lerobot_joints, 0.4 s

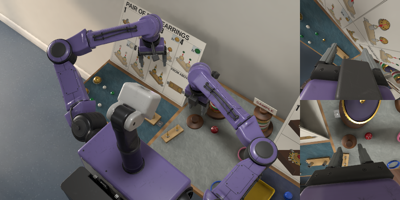R joints 92 8 99 88 -45 -124 -62, 444 62 99, 0 0 -100, 11 -99 0, 48. L joints 134 65 62 107 -29 -119 122, 460 310 168, 0 0 -100, 68 -73 0, 80. Torso joints 668. Base. Camera -253 -454 1445, 37 42 -83, 68 -73 -7
{"right_j1.pos": 92.1, "right_j2.pos": 7.9, "right_j3.pos": 99.4, "right_j4.pos": 88.1, "right_j5.pos": -44.7, "right_j6.pos": -124.4, "right_j7.pos": -62.4, "right_grip.pos": 51, "left_j1.pos": 134.3, "left_j2.pos": 64.6, "left_j3.pos": 61.6, "left_j4.pos": 107.1, "left_j5.pos": -28.9, "left_j6.pos": -119.4, "left_j7.pos": 122.3, "left_grip.pos": 85, "t1.pos": 668.2, "forward.pos": 0.0, "left.pos": 0.0, "turn_left.pos": 0.0}

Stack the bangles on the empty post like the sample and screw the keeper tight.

{"right_j1.pos": 84.3, "right_j2.pos": 7.4, "right_j3.pos": 102.2, "right_j4.pos": 91.2, "right_j5.pos": -50.3, "right_j6.pos": -127.2, "right_j7.pos": -83.9, "right_grip.pos": 51, "left_j1.pos": 134.2, "left_j2.pos": 64.7, "left_j3.pos": 61.6, "left_j4.pos": 107.2, "left_j5.pos": -29.1, "left_j6.pos": -119.2, "left_j7.pos": 122.3, "left_grip.pos": 85, "t1.pos": 669.0, "forward.pos": 0.1, "left.pos": 0.0, "turn_left.pos": 0.0}
